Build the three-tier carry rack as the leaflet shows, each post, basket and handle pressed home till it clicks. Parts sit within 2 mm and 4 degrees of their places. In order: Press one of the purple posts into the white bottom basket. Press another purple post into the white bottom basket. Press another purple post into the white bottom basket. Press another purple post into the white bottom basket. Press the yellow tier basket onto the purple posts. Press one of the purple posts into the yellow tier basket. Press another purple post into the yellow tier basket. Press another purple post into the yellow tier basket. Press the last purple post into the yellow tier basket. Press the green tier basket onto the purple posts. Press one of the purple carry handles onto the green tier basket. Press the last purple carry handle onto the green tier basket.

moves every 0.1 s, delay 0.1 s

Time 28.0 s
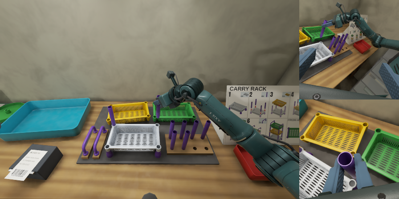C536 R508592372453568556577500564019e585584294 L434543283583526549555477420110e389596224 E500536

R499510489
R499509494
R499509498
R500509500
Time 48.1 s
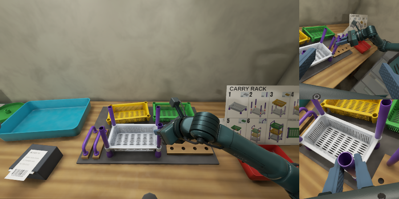C536 R507598336452569554575500566019e599589280 L434543283583526549555477420110e389596224 E500536

R500508500
R500505500
hold
hold
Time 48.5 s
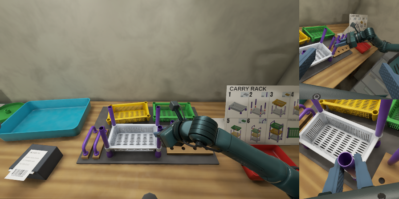C536 R507601336452569554575500566019e599590279 L434543283583526549555477420110e389596224 E500536

hold
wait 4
R500504500
R500508500
R500509500499500499500
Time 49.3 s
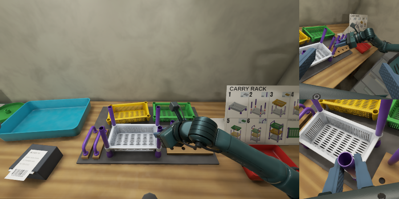C536 R507602336452569554575500566019e599590279 L434543283583526549555477420110e389596224 E500536

R500510500
R500513500498500498500
R501514500
R500514500497500498500
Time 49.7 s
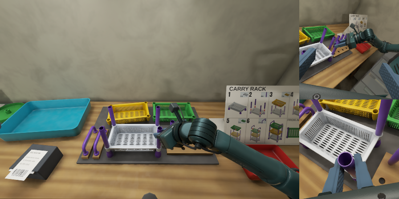C536 R507603336452569554575500566019e599591279 L434543283583526549555477420110e389596224 E500536

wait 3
L499500504499500499500
L498499507499500498500
L496499510499499497500e501502507
L495498513498499495500e502504511
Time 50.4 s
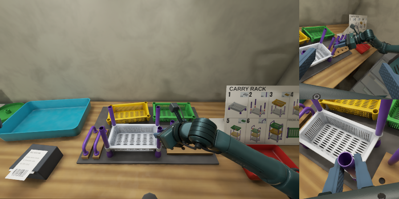C536 R507603336452569554575500566019e599591279 L434543284584525549554476420110e389596224 E500536

L494498517497499494500e502503513
L493499521496499493500e501503515
L493500525495498492500e502504517
L494500529494498492500e502503519
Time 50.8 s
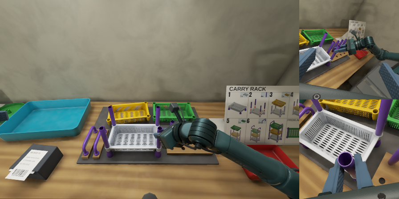C536 R507603336452569554575500566019e599591279 L431542291585519549553468422110e390598230 E500536

L495501532493499491500e503502521
L496504536492499491500e503502523
L499506540491499492500e504502526
L502507544489499493500e504500528
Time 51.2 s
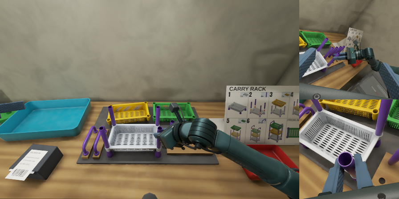C536 R507603336452569554575500566019e599591279 L429542302586513549549455426110e391599240 E500536

L505510547488498493500e504498529
L509513549487498494500e505498530
L514516550486499496500e506495531
L518518551486499499500e506493531
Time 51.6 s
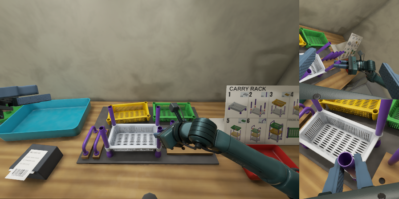C536 R507602336452569554575500566019e599591279 L432547324587513548544435437110e393598253 E500536

L522521550486498501500e506491532
L524523549485497503500e506489531
L526526548485497505500e506487531
L526528546486496507500e506485530
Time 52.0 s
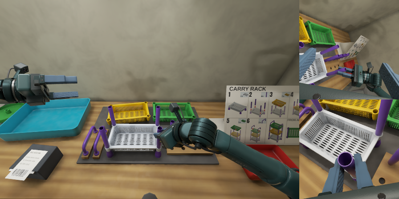C536 R507603336452569554575500566019e599591278 L441556346586524545545424454110e395594267 E500536

L525530543487495509500e506483528
L523531540488495512500e505481527
L518532537490494514500e505480526
L513531535491493515500e505479524
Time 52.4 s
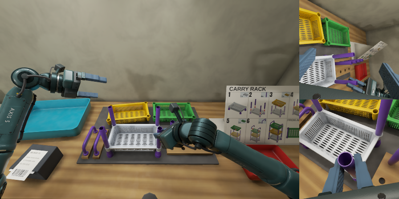C536 R507603336452569554575500566019e599591279 L453569364579544543558424472110e398587280 E500536

L508530532492492516500e505478521
L502528530494491516500e505478519
L496525529496491517500e505479517
L490522527497491517500e504479516
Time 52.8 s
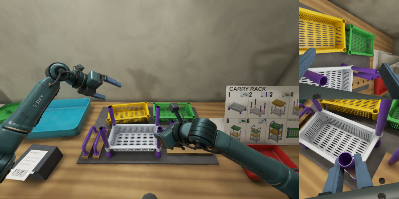C536 R507603336452569554575500566019e599591278 L457581377563564544575435486110e401577290 E500536

L486518525498491516500e503479513
L482514522499492515500e503480511
L480511520500492515500e503481510
L479508518501492514500e502483508
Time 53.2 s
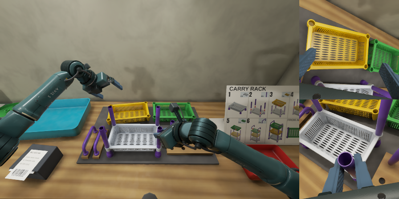C536 R507603336452569554575500566019e599591279 L451590389536580548591458500110e403568297 E500536

L479504516502493512500e502486507
L480502514502494511500e502487506
L483501512501495509500e502489504
L487500510501496507500e503492504
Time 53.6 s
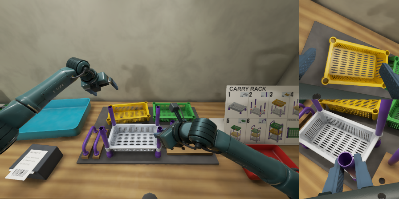C536 R507603336452569554575500566019e599591279 L442592396515584553597477510110e404561300 E500536

L490500507501497505500e501494502
L494501504e499495501
L497501503500499501500e499498499
L499501502
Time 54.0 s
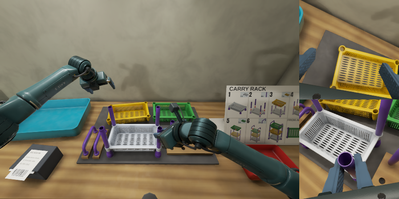C536 R507603336452569554575500566019e599591279 L437592398506584554598484514110e404558301 E500536

hold
hold
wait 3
L500503502
hold
